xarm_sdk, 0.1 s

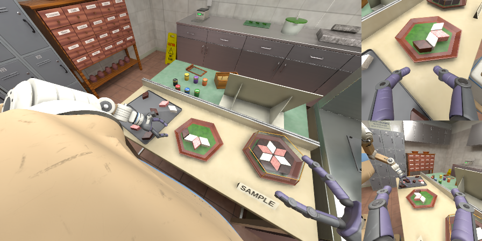R 326 -108 299, 17 98 -7, 98 -17 -2, 126, tips 0 -74 146, 0 74 147. L 274 369 74, 56 -47 -68, -64 -77 1, 50, tips 0 33 146, 0 -33 147. Base. Head 44 52. Camera 67 53 631, 44 43 -79, 69 -72 0
right.set_servo_cartesian([325.6, -108.2, 299.5, -162.8, -85.8, 62.9])
right.set_gripper_position(850)
right.move_thumb(0.0, -74.4, 146.1)
right.move_index(0.0, 73.6, 146.7)
left.set_servo_cartesian([273.9, 369.4, 74.2, 179.3, -47.2, -39.0])
left.set_gripper_position(336)
left.move_thumb(0.0, 33.4, 146.3)
left.move_index(0.0, -33.1, 146.9)
base.move(0.0, 0.0, 0.0)
head.move(43.9, 52.1)

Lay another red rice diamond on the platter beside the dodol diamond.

right.set_servo_cartesian([325.7, -108.1, 299.5, -163.4, -85.8, 63.4])
left.set_servo_cartesian([244.5, 416.8, 72.6, 179.9, -47.4, -29.4])
left.set_gripper_position(342)
left.move_thumb(0.0, 33.6, 146.3)
left.move_index(0.0, -34.2, 146.9)
base.move(0.1, 0.0, 0.0)
